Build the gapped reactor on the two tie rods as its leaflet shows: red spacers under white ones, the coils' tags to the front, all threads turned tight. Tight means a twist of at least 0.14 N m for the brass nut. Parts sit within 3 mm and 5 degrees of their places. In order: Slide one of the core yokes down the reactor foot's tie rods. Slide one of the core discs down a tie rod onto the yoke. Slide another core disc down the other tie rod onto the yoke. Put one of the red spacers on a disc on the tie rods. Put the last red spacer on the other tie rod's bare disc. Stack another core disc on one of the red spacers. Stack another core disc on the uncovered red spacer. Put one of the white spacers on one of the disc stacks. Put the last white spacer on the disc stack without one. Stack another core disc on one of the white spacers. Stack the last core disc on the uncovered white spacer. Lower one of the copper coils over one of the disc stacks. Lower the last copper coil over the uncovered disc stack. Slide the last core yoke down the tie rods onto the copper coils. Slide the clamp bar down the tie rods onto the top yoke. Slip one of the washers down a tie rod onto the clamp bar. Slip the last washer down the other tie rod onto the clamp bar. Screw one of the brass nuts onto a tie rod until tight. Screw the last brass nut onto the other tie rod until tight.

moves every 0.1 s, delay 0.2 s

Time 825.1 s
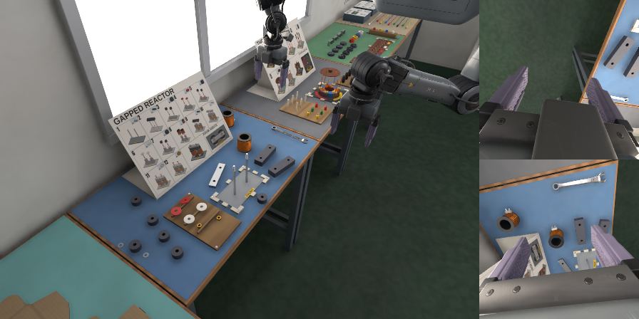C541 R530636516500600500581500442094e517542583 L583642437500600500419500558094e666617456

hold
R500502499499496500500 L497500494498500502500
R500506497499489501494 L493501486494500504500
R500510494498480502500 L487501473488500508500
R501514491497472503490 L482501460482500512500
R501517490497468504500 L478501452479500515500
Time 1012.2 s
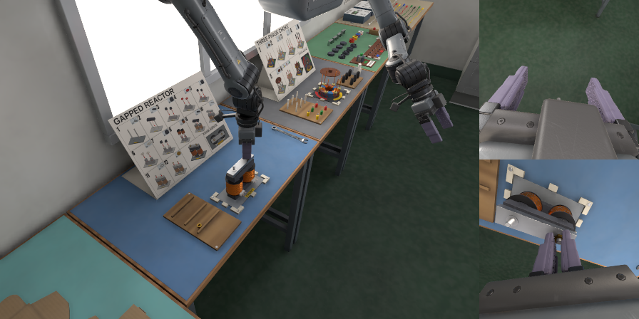C541 R507667447500600500505500600013e469532432 L662649449551571452431501428094e654612563

R500500500500557500500
R500500500500557500500
R500500500500556500500
R500500500500552500507
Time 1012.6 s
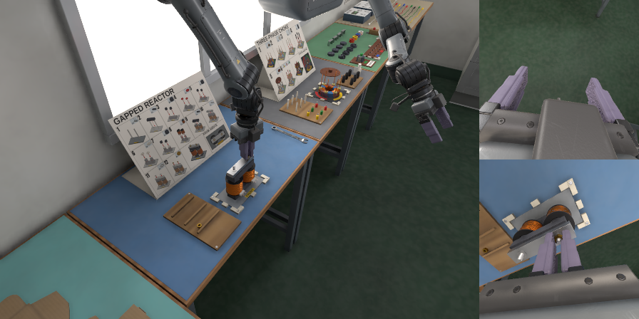C541 R507667447500600500586500551013e468533433 L662649449551571452431501428094e654612563

R500500500500532500500
R500500500500511500500
hold
hold
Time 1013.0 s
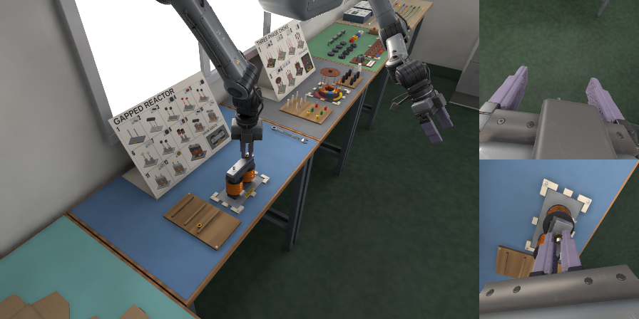C541 R507667447500600500600500493013e468533433 L662649449551571452431501428094e654612563

hold
R500500500500496500500
R500500500500476500500
R500500500500454500500
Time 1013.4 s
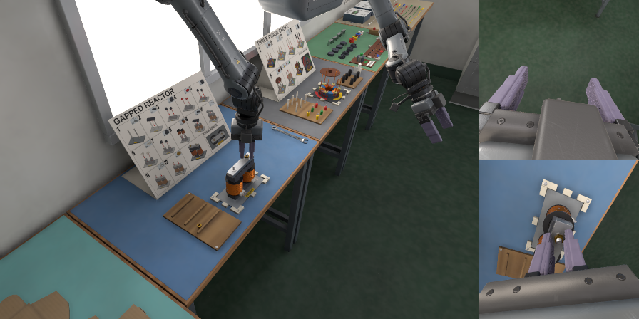C541 R507667447500600500600500493020e468533433 L662649449551571452431501428094e654612563

R500500500500445500500
R500500500500444500500
R500500500500443500500
R500500500500443500500
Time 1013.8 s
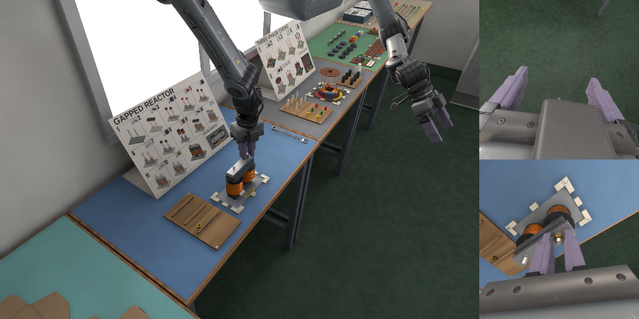C541 R507667447500600500582500558020e468533433 L662649449551571452431501428094e654612563

R500500500500444500500
R500500500500444500500
R500500500500443500500
R500500500500443500500
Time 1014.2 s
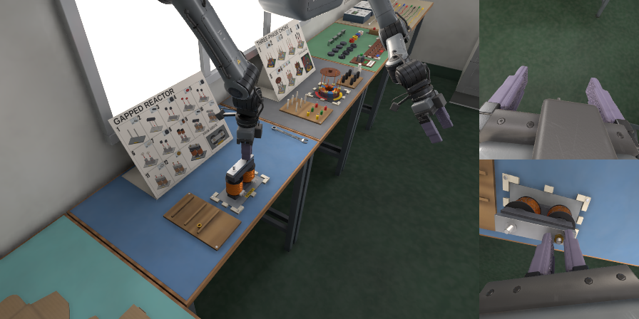C541 R507667447500600500508499600020e469533432 L662649449551571452431501428094e654612563

R500500500500444500500
R500500500500444499500
R500500500500444499500
R500500500499444500500
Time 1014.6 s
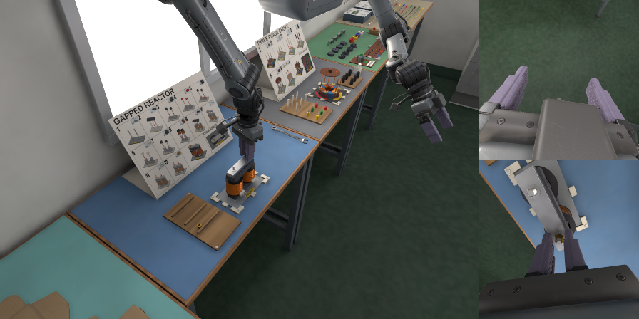C541 R507667447500600501437499577020e469532432 L662649449551571452431501428094e654612563

R501499500499444500500
R500500500500443500500
R499500500500443500500
R500500500500444499500
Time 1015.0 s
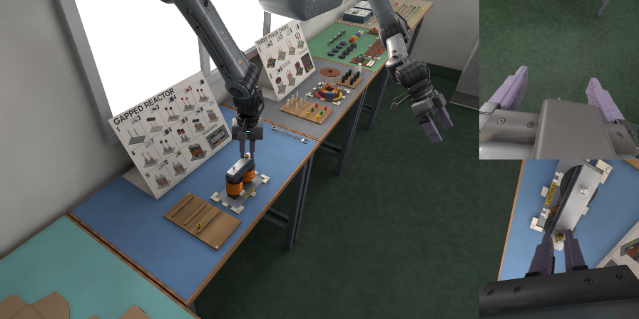C541 R507667448500600500400500491020e470532431 L662649449551571452431501428094e654612563

R500500500500444500500
R500500500500443500500
R500500500500443500500
R500500500500444500500
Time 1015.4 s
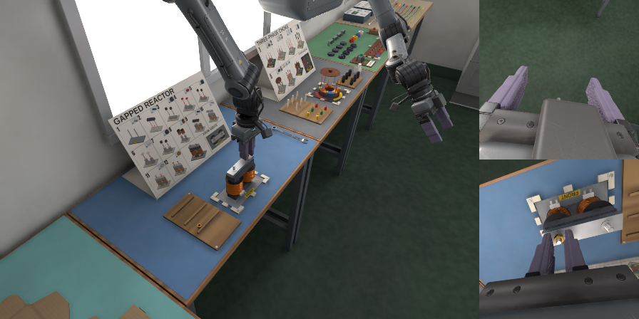C541 R507667447500600500443500418020e471532431 L662649449551571452431501428094e654612563

R500500500500444500500
R500500500500448499490
R500500500500468499500
R500500500500489500500
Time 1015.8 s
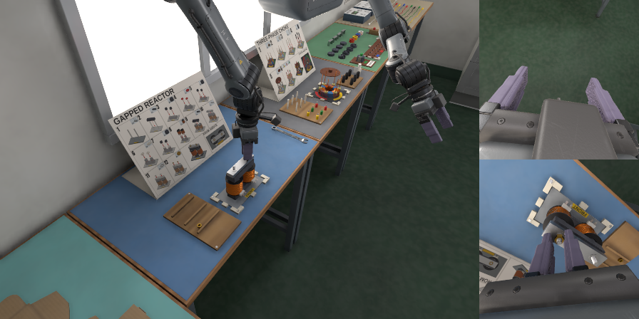C541 R507667448500600500516500401020e471532430 L662649449551571452431501428094e654612563

R500500500
hold
hold
R500500500500504500500
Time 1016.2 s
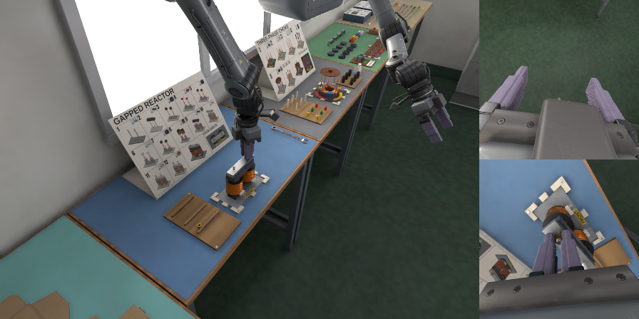C541 R507667447500600500543500410013e472531430 L662649449551571452431501428094e654612563

R500500500500524500500
R500500500500546500500
R500500500500555500500
R500500500500556500500
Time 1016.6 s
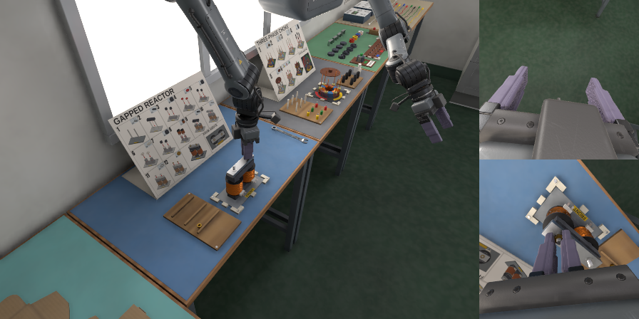C541 R507667447500600500528500404013e472531430 L662649449551571452431501428094e654612563

R500500500500556500500
R500500500500556500500
R500500500501556500500
R500500500501557500500
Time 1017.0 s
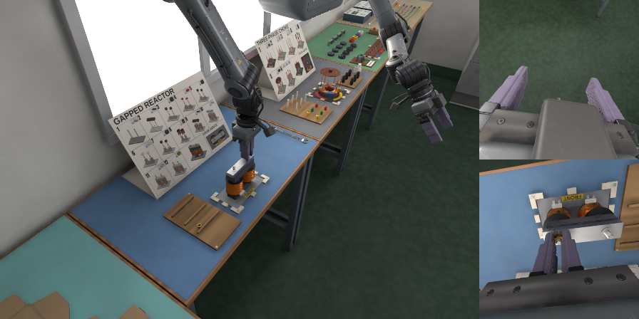C541 R507667447500600500437500422013e471532431 L662649449551571452431500428094e654612563

R500500500500557501500
R500500500500556501500
R500500501500556500500
R500500501500557500500
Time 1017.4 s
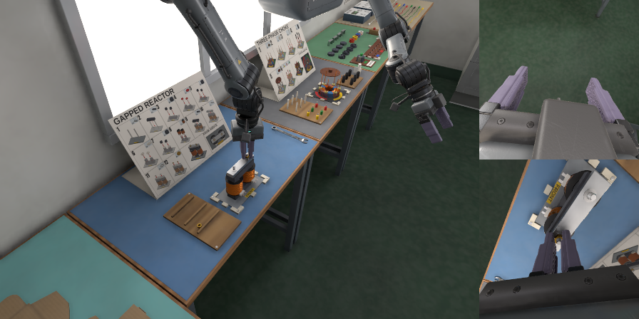C541 R507667447500600500400500498013e470532431 L662649449551571452431501428094e654612563

R500500500500557500500
R500500500500556500500
R500500500501556500500
R501500500501557500500
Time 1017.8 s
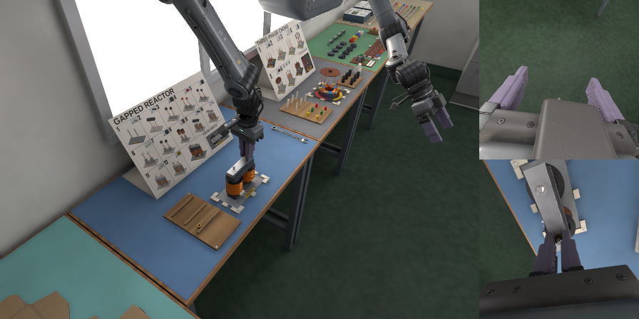C541 R507667447500600500434500576013e469532432 L662649449551571452431501428094e654612563

R501500500500557500500
R501500500500556500500
R500500500500556500500
R500500500500557500500
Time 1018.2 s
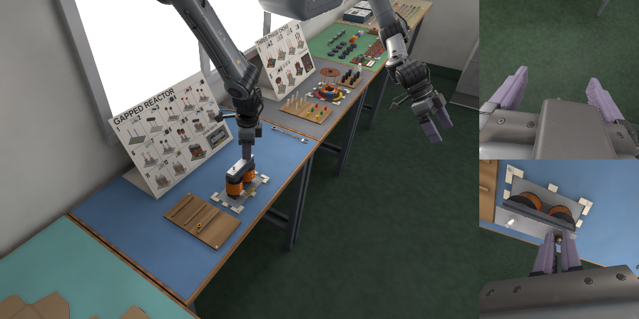C541 R507667447500600500516500599013e468533432 L662649449551571452431500428094e654612563

R500500500500556500500
R500500500500556500500
R500500500500557500500
R500500500500553500510
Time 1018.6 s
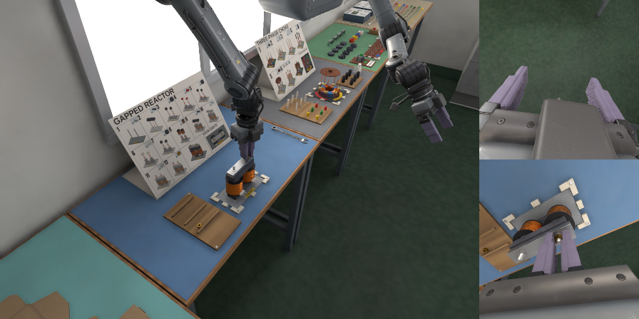C541 R507667447500600500586500552013e468533433 L662649449551571452431501428094e654612563

R500500500500532500507
R500500500500511500500
hold
hold
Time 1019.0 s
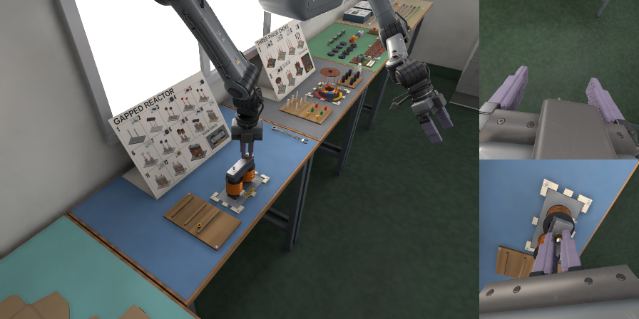C541 R507667447500600500600500493018e467533433 L662649449551571452431501428094e654612563

hold
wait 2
R500500500500475500500
R500500500500451500500
R500500500500445500500
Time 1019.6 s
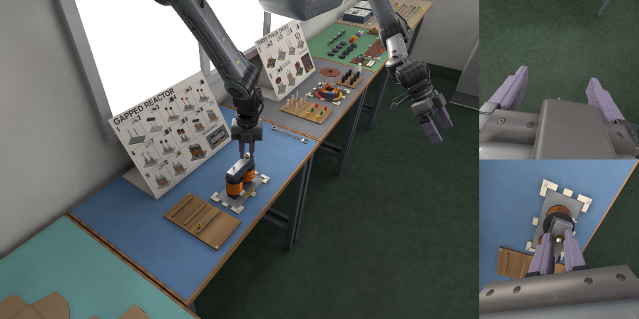C541 R507667447500600500600500492020e467533433 L662649449551571452431501428094e654612563

R500500500500444500500
R500500500500443500500
R500500500500443500500
R500500500500444500500
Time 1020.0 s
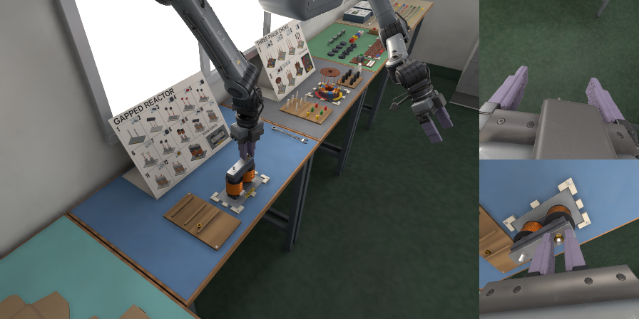C541 R507667447500600500575500566020e468533433 L662649449551571452431501428094e654612563

R500500500500444500500
R500500500500443500500
R500500500500443500500
R500500500500444500500
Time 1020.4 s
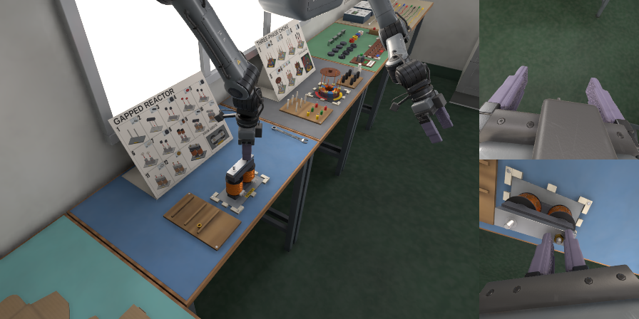C541 R507667447500600500497500600020e468533432 L662649449551571452431501428094e654612563

R500500500500444500500
R500500500500444500500
R500500500500443500500
R500500500500443499500
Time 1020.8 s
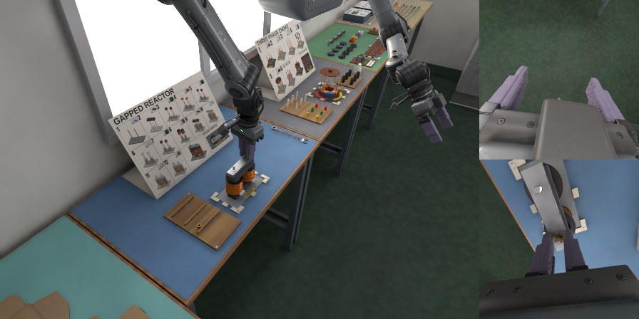C541 R507667447500600500429500570020e469533432 L662649449551571452431501428094e654612563

R500500500500444499500
R500500500500444500500
R500500500500444500500
R500500500500443499500
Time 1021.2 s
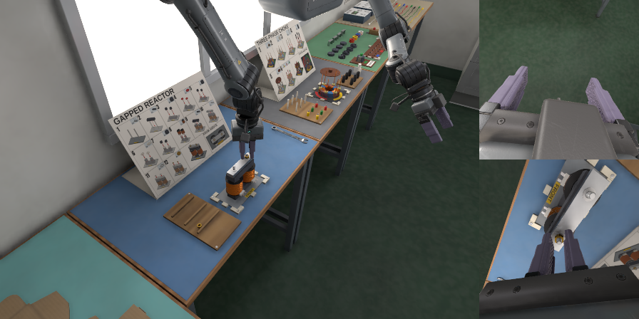C541 R507667447500600500402500480020e470532431 L662649449551571452431501428094e654612563

R500500500500444499500
R500500500500444500500
R500500500499443500500
R500500500500443500500
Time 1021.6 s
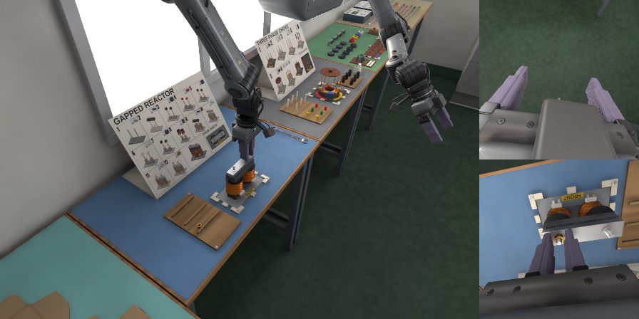C541 R507667448500600501452501412020e470532431 L662649449551571452431501428094e654612563

R500500500500448500481e504498497
R500500500500468500500
R500500500500489500500
hold
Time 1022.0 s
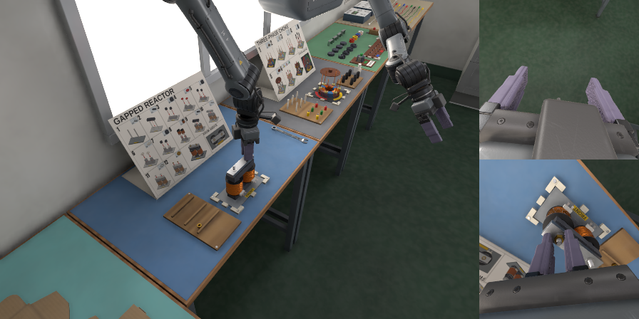C541 R507668447500600500535500406020e472532430 L662649449551571452431501428094e654612563

hold
hold
R500500500500504500500
R500500500500523500500
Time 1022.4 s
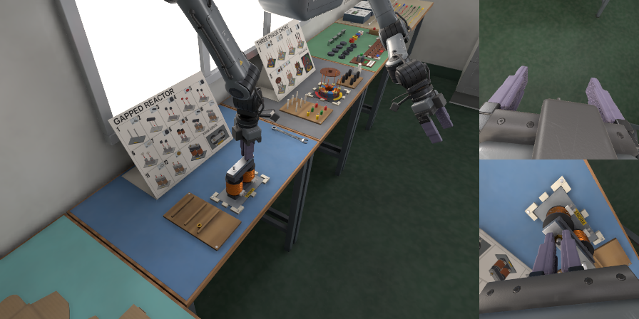C541 R507668447500600500544500410012e472532430 L662649449551571452431501428094e654612563

R500500500500543500500
R500500500500551500500
R500500500500553500500
R500500500500554500500
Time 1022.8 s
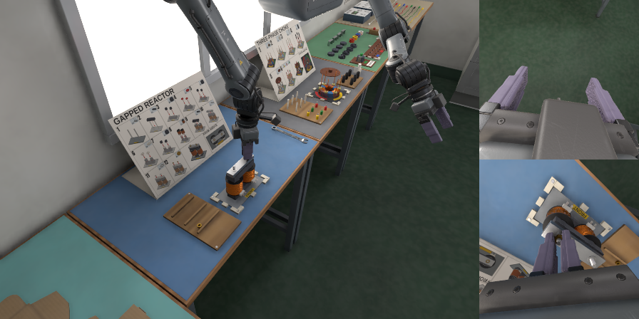C541 R507668447500600500511500401012e472532430 L662649449551571452431501428094e654612563

R500500500500555500500
R500500501500555500500
R500500501500554500500
R500500500501554500500
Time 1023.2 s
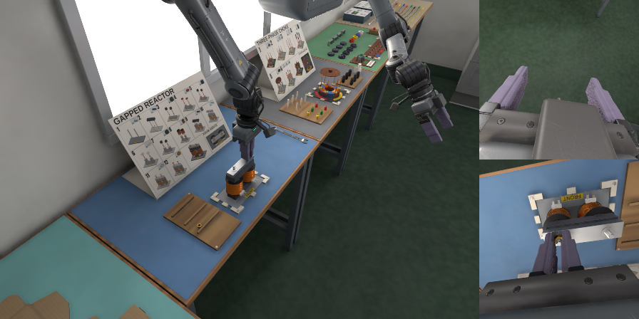C541 R507668447500600500444500417013e471532431 L662649449551571452431500428094e654612563

R500500500501554500500
R500500500500553500500
R500500500500553500500
R500500501500555500500
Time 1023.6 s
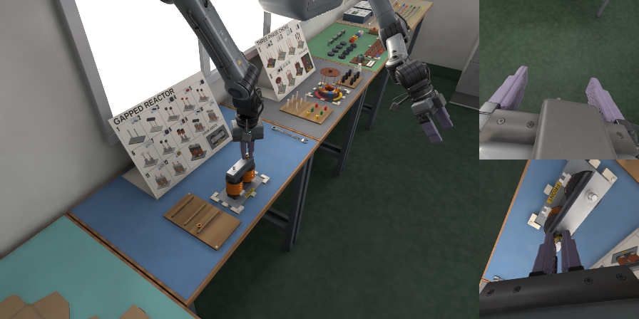C541 R507668447500600501400500496012e470532431 L662649449551571452431500428094e654612563

R500500500500554500500
R500500500500554500500
R500500500500554500500
R500500500500553500500
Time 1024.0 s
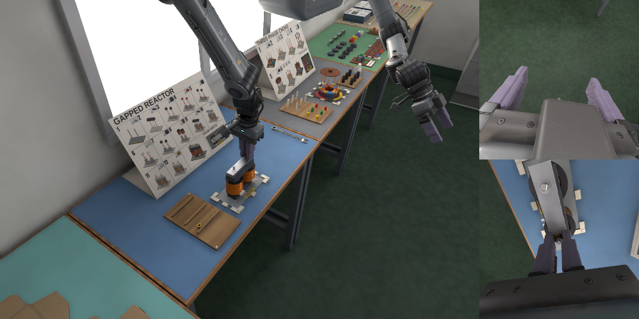C541 R507668447500600500429500570014e469533432 L662649449551571452431501428094e654612563

R500500500501550500500
R500500500501531500500
R500500500500511500500
hold
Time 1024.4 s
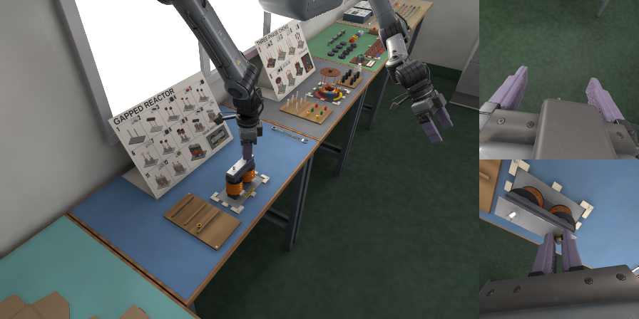C541 R507667447500600500491500600014e469533432 L662649449551571452431501428094e654612563

hold
R500500500500500500510
R500500500500500500508
hold
hold
